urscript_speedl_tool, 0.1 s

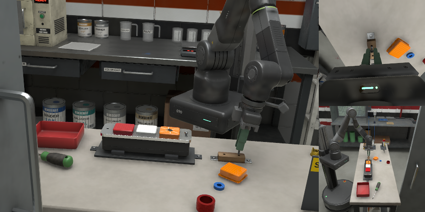R 263 492 994, -14 99 1, -8 0 -100, 10. Base. Camera 546, 2 36 93, 100 -5 0

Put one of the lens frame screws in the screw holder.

speedl(in_tool([0.008, -0.002, 0.022, 0.00, 0.00, 0.00]), a=5)
rq_move(238)
set_base([0.000, 0.000, 0.00])
